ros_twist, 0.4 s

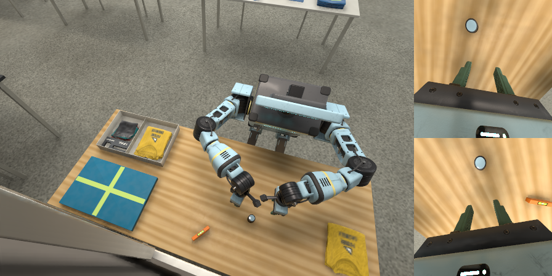R 592 -109 148, 3 6 -100, 97 -25 1, 46. L 571 52 144, 1 -5 -100, -100 -8 0, 51. Base. Camera 901 -150 1136, -51 -19 -84, -32 95 -2

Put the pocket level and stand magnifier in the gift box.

right_twist: {linear: {x: 0.074, y: -0.074, z: -0.017}, angular: {x: 0.09, y: -0.05, z: -0.69}}
right_gripper: {position: 0.049}
left_twist: {linear: {x: 0.014, y: -0.012, z: -0.017}, angular: {x: -0.14, y: -0.02, z: 0.25}}
left_gripper: {position: 0.051}
cmd_vel: {linear: {x: 0.000, y: 0.000}, angular: {z: 0.000}}
